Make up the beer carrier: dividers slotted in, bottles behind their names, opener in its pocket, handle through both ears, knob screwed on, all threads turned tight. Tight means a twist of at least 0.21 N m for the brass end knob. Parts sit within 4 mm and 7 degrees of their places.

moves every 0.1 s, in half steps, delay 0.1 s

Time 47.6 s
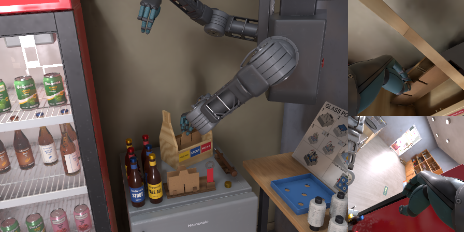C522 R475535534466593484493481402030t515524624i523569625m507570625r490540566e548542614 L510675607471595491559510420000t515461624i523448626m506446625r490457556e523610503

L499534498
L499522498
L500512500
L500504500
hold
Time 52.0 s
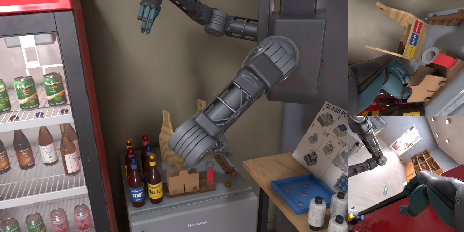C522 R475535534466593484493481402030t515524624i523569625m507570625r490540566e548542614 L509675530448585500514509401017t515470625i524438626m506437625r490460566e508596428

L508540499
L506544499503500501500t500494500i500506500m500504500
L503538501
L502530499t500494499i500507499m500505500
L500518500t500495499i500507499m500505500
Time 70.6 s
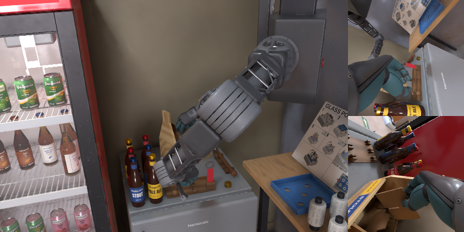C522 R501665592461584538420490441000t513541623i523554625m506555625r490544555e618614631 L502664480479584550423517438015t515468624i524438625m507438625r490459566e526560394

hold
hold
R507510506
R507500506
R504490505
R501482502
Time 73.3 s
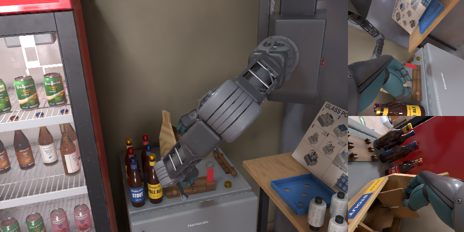C522 R502669593460583538419487443000t514540624i524554625m506555625r490544555e621616630 L502664480479584550423517438015t515468624i524438625m507438625r490459566e526560394

R500540500
R502556499
R500560500
R500554500
R500546500
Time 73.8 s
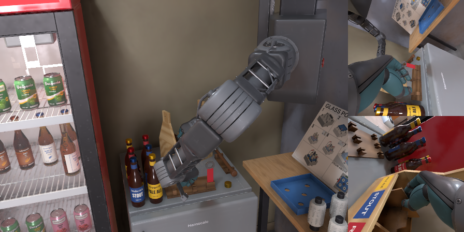C522 R503682593460583538419488443000t514540624i524554625m506555625r490544555e621620625 L502664480479584550423517438015t515468624i524438625m507438625r490459566e526560394

R500534500
R500524500
R500512500
hold
hold
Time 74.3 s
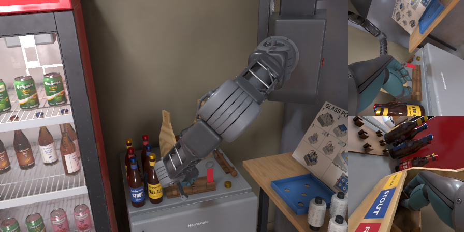C522 R502687593460583538419487443000t514540624i524554626m506555625r490544555e621621623 L502664480479584550423517438015t515468624i524438625m507438625r490459566e526560394

Rt500507498i499497499m500496498
Rt500499500i500499500m500499500
Rt500498500i500502500m500502500
Rt500496500i500504500m500504500
Rt501494500i501509500m500507500r500499502
Rt501494500i500507500m500505500r500497506
Ri500504500r500497506
Ri499500500r500498506
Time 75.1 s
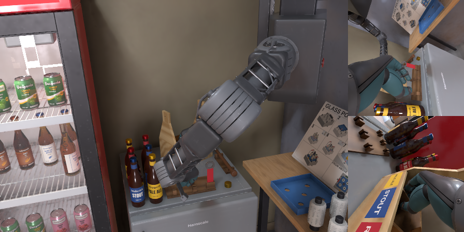C522 R503687593460583538419487443015t514532624i524562626m506562625r490541560e621621623 L502664480479584550423517438015t515468624i524438625m507438625r490459566e526560394

Rr500500505
Rr500500504
hold
hold
hold
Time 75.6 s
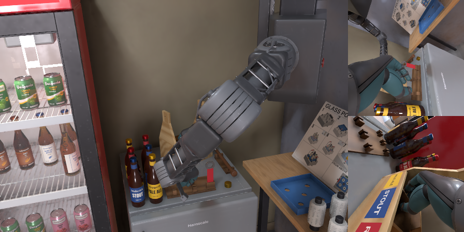C522 R503687593460583538419487443015t515532624i524562626m506562625r490540566e621621623 L502664480479584550423517438015t515468624i524438625m507438625r490459566e526560394

hold
hold
R500482500
R500464500
R501454502
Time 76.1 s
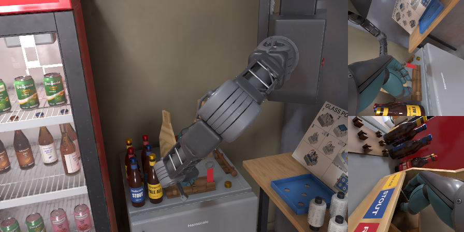C522 R503685593460583538419487443015t515532624i524562626m506562625r490540566e621621623 L502664480479584550423517438015t515468624i524438625m507438625r490459566e526560394

R503452503
R507448506
R512442512502502499500
R521428517
R530412522504502500500
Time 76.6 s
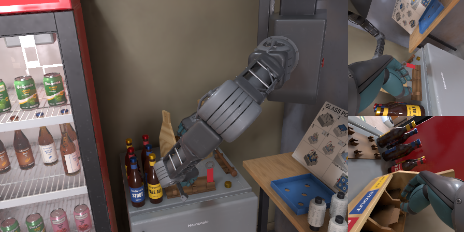C522 R505669595461583539418488444015t515532624i524562626m506562625r490540566e624615631 L502664480479584550423517438015t515468624i524438625m507438625r490459566e526560394

R536402526
R536400526504502498500
R534400526504502498500
R535400528502504499500e521434547
R541406537499506498500
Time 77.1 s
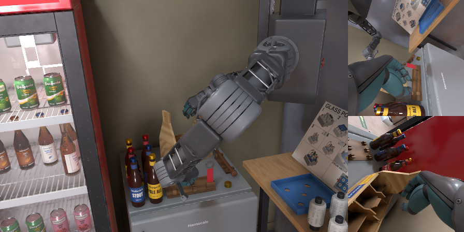C522 R515643603462582542417490445015t515532624i524562626m506562625r490540566e630600643 L502664480479584550423517438015t515468624i524438625m507438625r490459566e526560394

R546414549495508498500
R551432565488512497500
R557452578481518497500
R559470587474520496500
R561482591472522495500
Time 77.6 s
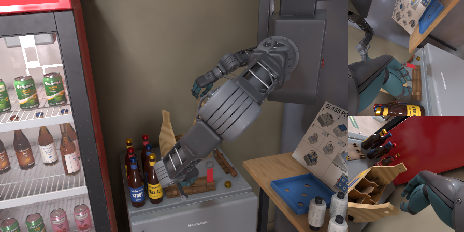C522 R529627620469588535411485457015t515532624i524562626m506562625r490540566e645567653 L502664480479584550423517438015t515468624i524438625m507438625r490459566e526560394

R556488591472522497500
R554492585472520497500
R543494571477518497500
R532496551484514498500
R516498526
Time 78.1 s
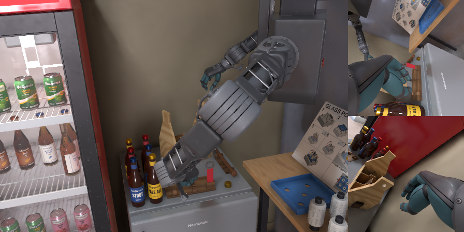C522 R541625638475595521405481475015t515532624i524562626m506562625r490540566e650536650 L502664480479584550423517438015t515468624i524438625m507438625r490459566e526560394

R506500508497502499500
hold
hold
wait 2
R500500500 L499500503
L497500508
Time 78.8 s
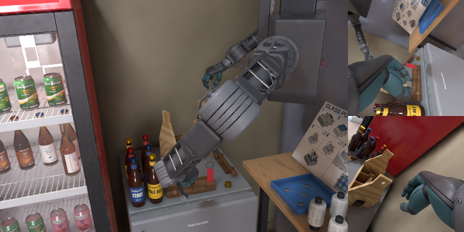C522 R542625640476595519405480478015t515532624i524562626m506562625r490540566e651533649 L502664480479584550423517438015t515468624i524438625m507438625r490459566e526560394

L496500511499498503500
L495500513500498504500
L495500518502498505500
L493498523502498505500e496506506
L492498526502498505500e496510506
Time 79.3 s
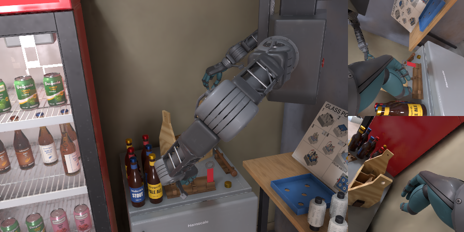C522 R542625640476595519405480478015t515532624i524562626m506562625r490540566e651533649 L501664484475583550424515437015t515468624i524438625m507438625r490459566e524561395

L493500529503498507500e494508505
L491498535504498509500e487508510
L493498538504496509500e489510509
L494498540503494507500e489512509
L496498544505494506500e489514509
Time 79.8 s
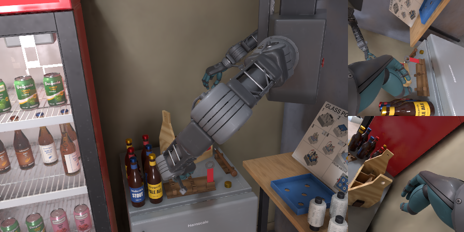C522 R542625640476595519405480478015t515532624i524562626m506562625r490540566e651533649 L499663493468580552425512435015t515468624i524438625m507438625r490459566e521563397

L494494549506494508500e490520511
L496496550507494510500e492522510
L500496553508492507500e492524510
L499494555508490507500e491526513
L499492555508488507500e494528511
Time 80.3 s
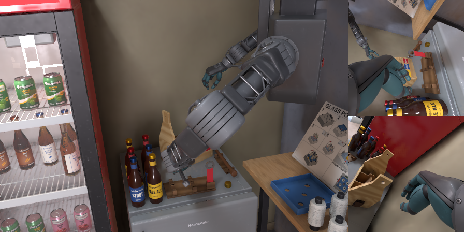C522 R542625640476595519405480478015t515532624i524562626m506562625r490540566e651533649 L498662506460574554428511431015t515468624i524438625m507438625r490459566e518569400

L500490553508486507500e498530510
L501490552507486506500e501534508
L500490548506484504500
L499488547508482503500
L498488540508480503500
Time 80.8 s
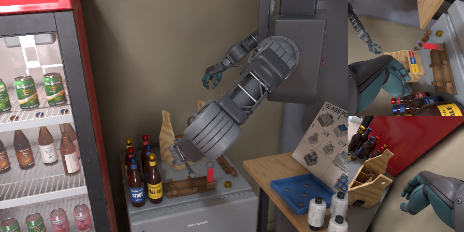C522 R542625640476595519405480478015t515532624i524562626m506562625r490540566e651533649 L497659520449568552437512423015t515468624i524438625m507438625r490459566e519578403

L498490534505478502500
L494490527504476500500
L491490519502474499500e529544500
L491494509501472497500e535544500
L489496500500472496500e540540495
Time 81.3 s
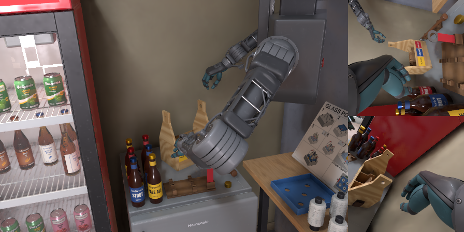C522 R542625640476595519405480478015t515532624i524562626m506562625r490540566e651533649 L495656526439567543455515412015t515468624i524438625m507438625r490459566e525590404

L484496490498470496500e544538496
L481496482498466495500e549538496
L476496476498464490500e550536495
L469492470501462487500e553534496
L465484465504460485500e556534497
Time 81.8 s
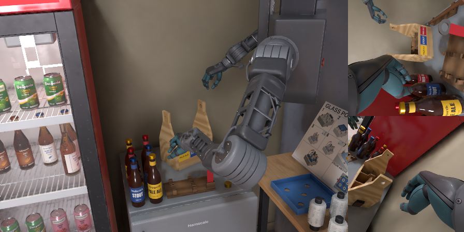C522 R542625640476595519405480478015t515532624i524562626m506562625r490540566e651533649 L489655522434572522485516403015t515468624i524438625m507438625r490459566e537599403

L459480463510460482500e556532499
L455476459513460481500e556530503
L451474454516458482500e556528503
L453474449516458482500e555526506
L457476443518460481500e555524506
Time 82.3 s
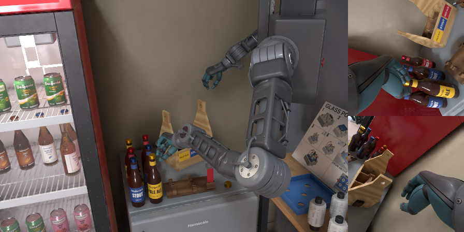C522 R542625640476595519405480478015t515532624i524562626m506562625r490540566e651533649 L478650510442581507524526406015t515468624i524438625m507438625r490459566e551606403

L461478437519460483500e555520506
R500500500 L467482432517462484500e554516504
L472484427513464485500e553512505
L477488425511466486500e551510506
L483490424512468488500e548508505
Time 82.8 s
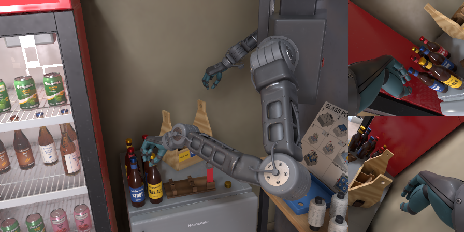C522 R542625640476595519405480478015t515532624i524562626m506562625r490540566e651533649 L469645492454589502558531425015t515468624i524438625m507438625r490459566e565609404

L489492426512470488500e546506504
L491492427510472489500e544504504
L494492433508474490500e539500504
L498496437507476490500e535500504
L501496443506480493500e532500503
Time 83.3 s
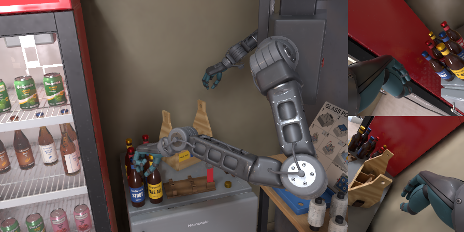C522 R542625640476595519405480478015t515532624i524562626m506562625r490540566e651533649 L467643475463593501576531443015t515468624i524438625m507438625r490459566e574610404

L501496449504482494500
L503496457502484495500
L502496466503488497500
L503498472503492497500
L502498479501494497500
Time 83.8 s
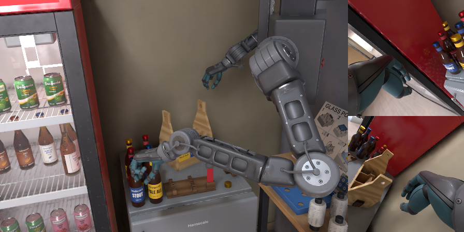C522 R542625640476595519405480478015t515532624i524562626m506562625r490540566e651533649 L468642461469595499586528458015t515468624i524438625m507438625r490459566e581609404

L501498488500496500500
hold
hold
hold
L498500525499504498500t500508500i500492500m500492500
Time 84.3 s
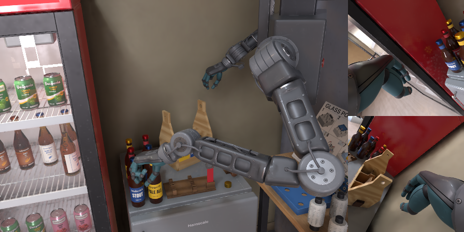C522 R542625640476595519405480478015t515532624i524562626m506562625r490540566e651533649 L468642459469595499587528460015t515468624i524438625m507438625r490459566e582609404

L495502553498510496500t500513500i500487500m500487500
L491502583498516496500
L491504598498520496500
L492502609498522496500
L491502612498522495500
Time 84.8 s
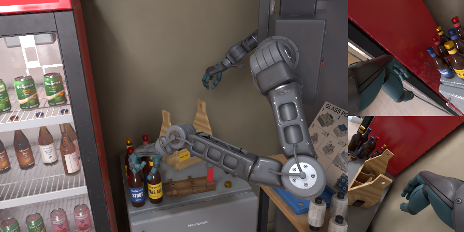C522 R542625640476595519405480478015t515532624i524562626m506562625r490540566e651533649 L467643477472596501582525449040t515481624i524425625m507425625r490459566e568614408

L489502612498522495500
L490502614498522495500
L492502613498522495500
L492502613499522494500e433528570
L491502612499522494500
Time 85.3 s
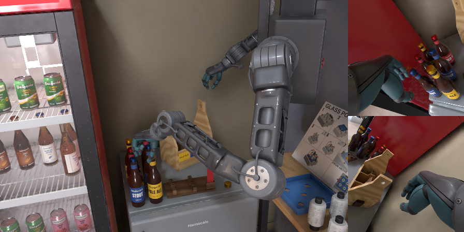C522 R542625640476595519405480478015t515532624i524562626m506562625r490540566e651533649 L465643507477597503572520433041t515481624i524425625m507425625r490459566e547621422

L492502613500522496500
L491504612501520497500
L493504611505520496500
L493506611509522496500
L492506609512522497500
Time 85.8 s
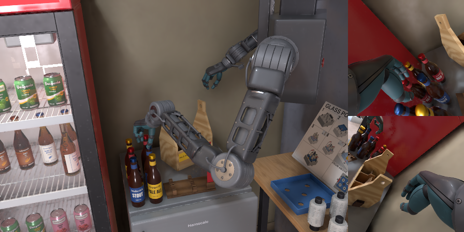C522 R542625640476595519405481478015t515532624i524562626m506562625r490540566e651533649 L463644533481598507560517422041t515481624i524425625m507425625r490459566e535624438

L495506605514520496500
L496506598516518497500
L496506579514514498500
L498506554513510499500
L499502527
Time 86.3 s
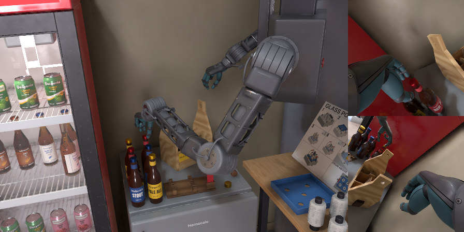C522 R542625640476595519405480478015t515532624i524562626m506562625r490540566e651533649 L462646562487597522546526415041t515481624i524425625m507425625r490459566e527624457

L500500509
hold
hold
L497516499503498501500
L496530500503498503500
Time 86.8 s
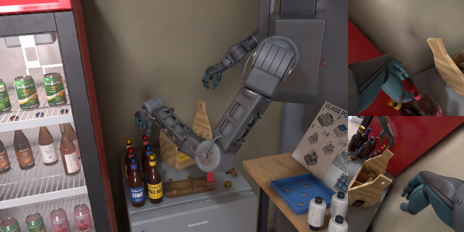C522 R542625640476595519405480478015t515532624i524562626m506562625r490540566e651533649 L461646564487596524544528415041t515481624i524425625m507425625r490459566e527624458

L497542499
L498542501t500495500i500504500m500505500
L500540500500498500500
L502532499t500495500i500504500m500505500
L502518499t500496500i500504500m500505500
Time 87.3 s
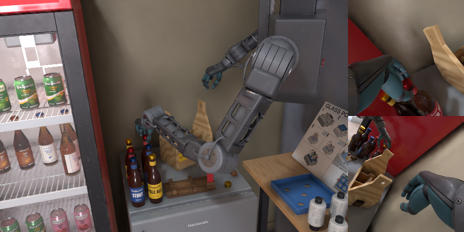C522 R542625640476595519405480478015t515532624i524562626m506562625r490540566e651533649 L461655564486596526545529416035t515478624i524428625m507429625r490459566e529626458

Lt500496500i500504500m500505500
Li500504500m500505500
L500500500t500496500i500504500m500505500
Lt500496500i500504500m500501500
Lt500496500i500504500
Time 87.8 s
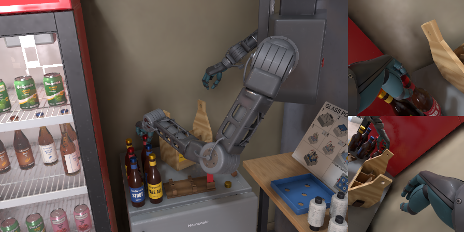C522 R542625640476595519405480478015t515532624i524562626m506562625r490540566e651533649 L461657564486596526546529416022t515472624i524435625m507436626r490459566e530626458

Lt500499500i500501500m500502499
Lt501493498i499503499m499507498r500500499
Lt502485496i499507498m499510497r500500497
Lt502481494i499509497m499511496
L500500500r500500497
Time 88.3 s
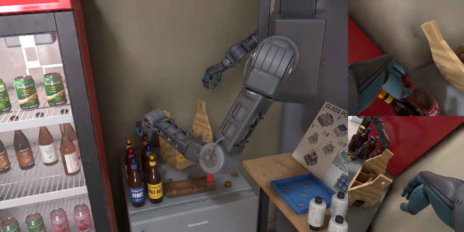C522 R542625640476595519405480478015t515532624i524562626m506562625r490540566e651533649 L461657564486596526545529416018t515470624i524436625m506437625r490459564e530626458

L500496500t502481494i498510497m500511496r500500497
L500492500
L500480500m500510496r500500497
L498466501t501480493
L497450503r500499497
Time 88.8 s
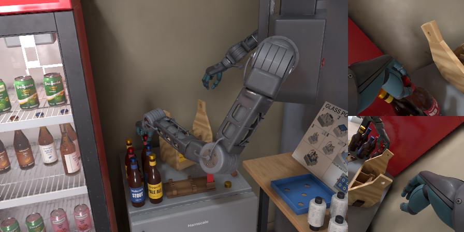C522 R542625640476595519405480478015t515532624i524562626m506562625r490540566e651533649 L461656564486596525546529416018t516470624i523437625m506438625r490459559e529626457

L497438503
L498428501
L500422500r500499499
L503418501500502500500
L509418500498502501500
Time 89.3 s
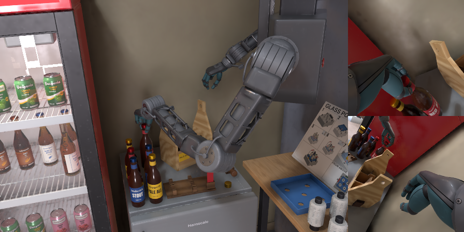C522 R542625640476595519405480478015t515532624i524562626m506562625r490540566e651533649 L461639564485596525546529416018t515470624i523437625m506438625r490458557e525623458

L519420498496502502500
L532426499494502501500
L550432499489502500500e491494513
L566438501486504502500e493496519
L584450506482504499500
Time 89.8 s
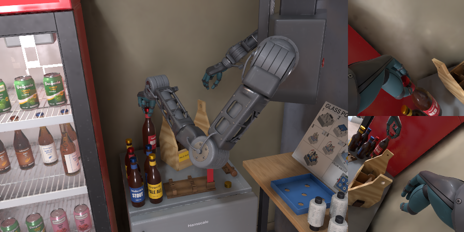C522 R542625640476595519405480478015t515532624i524562626m506562625r490540566e651533649 L470621563485597520544524414017t515470624i523437625m506438625r490458556e521621461

L591458512479504498500
L591464527478504495500
L589470541478502490500e474476564
L580474561481500487500e454456569
L569480574484498483500t500480493i499508497r499499499e443440569
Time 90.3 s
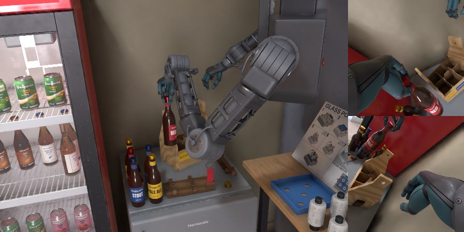C522 R542625640476595519405481478015t515532624i524562626m506562625r490540566e651533649 L493612569490599502542507410017t515470624i523438625m506438625r490458556e516616474

L556488586488496483500e447432572
L550494596493494485500e458430572
L541504600501492488500e479446571
L534512601506490495500e507472569
L532520600513490501500e527494565
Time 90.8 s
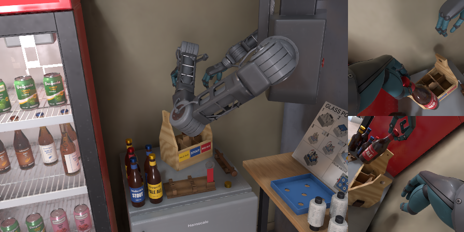C522 R542625640476595519405480478015t515532624i524562626m506562625r490540566e651533649 L507611590501600495546496411017t515470624i523438624m506439625r489457556e507603489

L530522596517490508500e524492553
L522524584518490511500e506478537
L518522573519492513500e494468527
L512518556518494511500e492472521
L509512540513494509500e494476516
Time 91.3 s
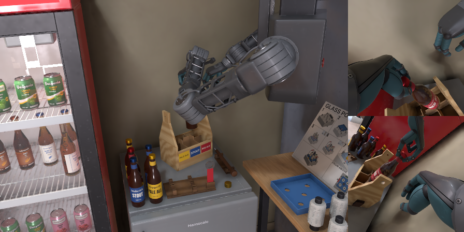C522 R542625640476595519405480478015t515532624i524562626m506562625r490540566e651533649 L514618615494599510553511416017t514470624i523438624m506438625r489457555e510596503

L504506524509496505500e493480510
L502500514505498502500e494484505
L498500505e495492502
Le498498501
L501496502
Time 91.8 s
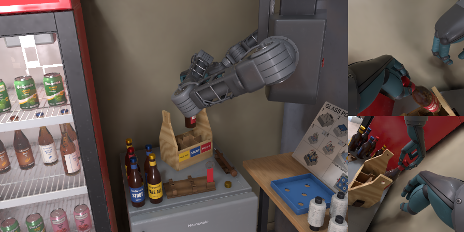C522 R542625640476595519405480478015t515532624i524562626m506562625r490540566e651533649 L515620620490598515555518418017t514470624i523438624m506438625r489457555e509593505

hold
hold
hold
L503498501e496492500
L503502501e493488499
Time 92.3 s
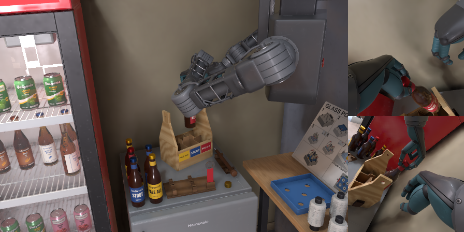C522 R542625640476595519405480478015t515532624i524562626m506562625r490540566e651533649 L515620620490598515555518418017t514470624i523438624m506438625r489457555e509592505

L503508503e492486501
L504514505499500498500e495488502
L507522506e495486504
L507530506499500498500e494482505
L506544504e491478504
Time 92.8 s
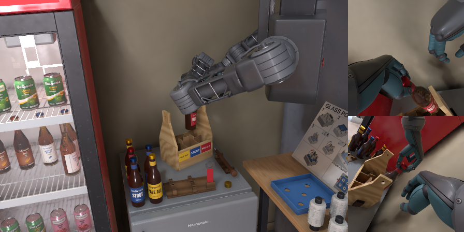C522 R542625640476595519405480478015t515532624i524562626m506562625r490540566e651533649 L517625621491599514555517418017t514470624i523438624m506438625r489457555e507589506

L503554503e495488504
L501562502e504508500
L502568499
L502568499e522540495
L500564500e523538496
